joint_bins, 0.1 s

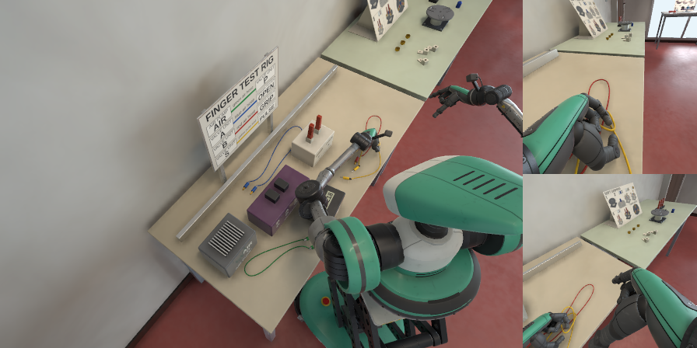R joints 45 82 -25 101 -91 58 -125, 553 -372 245, 17 60 -78, 90 -42 -13, 72, tips 15 -12 123, 16 105 124, 6 44 74, -10 40 67, -22 39 60. L joints 67 3 -74 65 -129 41 -126, 563 -203 33, -16 -52 -84, -95 31 -1, 8, tips 17 -29 112, 18 -61 113, 6 -44 67, -10 -42 58, -21 -40 54. Torso joints 233. Base. Camera -164 454 1185, 53 -9 -85, -24 -97 -5

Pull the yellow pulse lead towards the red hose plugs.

128 128 128 128 128 128 128 191 128 128 128 128 128 128 128 128 128 128 128 128 128 128 128 128 128 128 128 128 128 128 102 128 128 128 128 128 128 128 127 129 128 128 128 128 128 128 128 128 128 128
